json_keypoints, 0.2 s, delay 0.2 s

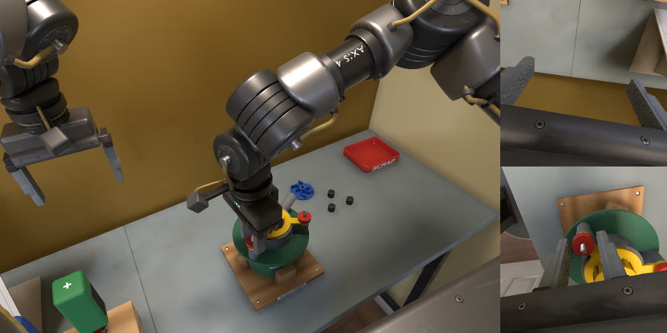R 401 99 958, 0 0 -100, 99 16 0, 31. L 532 343 1087, 0 0 -100, 0 100 0, 110. Camera 70 231 1432, 71 -29 -65, -41 -91 -4
{"right": {"points": [401.1, 99.0, 1078.4, 375.3, 95.2, 958.5, 426.1, 103.4, 958.4]}, "left": {"points": [532.3, 343.0, 1206.9, 532.2, 407.9, 1086.9, 532.3, 277.9, 1087.0]}}

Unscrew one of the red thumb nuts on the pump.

{"right": {"points": [400.4, 98.9, 1078.0, 383.0, 118.2, 958.1, 417.8, 80.3, 957.9]}, "left": {"points": [532.7, 342.7, 1206.8, 532.5, 407.6, 1086.8, 532.6, 277.6, 1086.9]}}
